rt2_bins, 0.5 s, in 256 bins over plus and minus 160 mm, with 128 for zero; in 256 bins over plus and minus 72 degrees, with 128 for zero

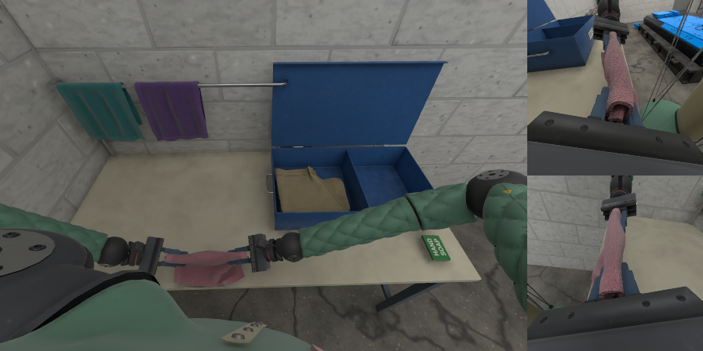R 359 226 121, -35 87 -34, 83 46 32, 22. L 299 376 120, 35 -87 -35, -92 -24 -32, 24. Base. Head 20 49. Camera 134 34 858, 61 22 -76, 34 -94 0

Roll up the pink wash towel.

0 163 142 90 127 127 128 209 163 142 90 129 128 128 204 128 128 128 128 128
